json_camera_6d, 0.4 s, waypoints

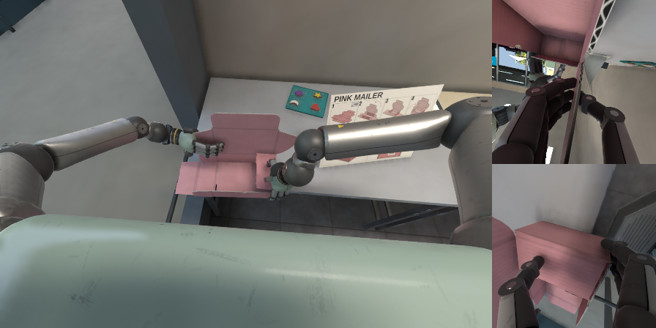R 99 58 699, -13 17 98, 20 97 -14, 104, tips 0 -58 146, 23 49 147, 0 64 147, -23 67 148. L -100 -70 712, 98 19 10, 10 -81 59, 0, tips 0 9 143, 23 -4 144, 0 -6 147, -23 -8 147. Base. Head 4 62. Camera 726, 0 -47 -88
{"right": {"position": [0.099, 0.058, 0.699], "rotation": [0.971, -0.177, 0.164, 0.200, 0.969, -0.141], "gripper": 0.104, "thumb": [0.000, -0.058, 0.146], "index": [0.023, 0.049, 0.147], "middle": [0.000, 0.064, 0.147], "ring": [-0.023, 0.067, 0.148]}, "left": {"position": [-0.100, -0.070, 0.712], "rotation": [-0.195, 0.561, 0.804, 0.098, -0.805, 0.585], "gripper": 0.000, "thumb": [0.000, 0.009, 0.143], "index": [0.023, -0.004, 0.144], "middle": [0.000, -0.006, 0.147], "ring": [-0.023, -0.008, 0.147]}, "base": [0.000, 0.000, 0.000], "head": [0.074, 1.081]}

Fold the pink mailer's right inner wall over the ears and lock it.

{"right": {"position": [0.096, 0.064, 0.715], "rotation": [0.968, -0.219, 0.123, 0.250, 0.893, -0.374], "gripper": 0.086, "thumb": [0.000, -0.055, 0.146], "index": [0.023, 0.047, 0.147], "middle": [0.000, 0.058, 0.148], "ring": [-0.023, 0.067, 0.148]}, "left": {"position": [-0.103, -0.060, 0.725], "rotation": [-0.217, 0.580, 0.785, 0.088, -0.789, 0.608], "gripper": 0.000, "thumb": [0.000, -0.015, 0.129], "index": [0.023, 0.005, 0.139], "middle": [0.000, 0.009, 0.140], "ring": [-0.023, 0.009, 0.139]}, "base": [0.000, 0.000, 0.000], "head": [0.075, 1.080]}
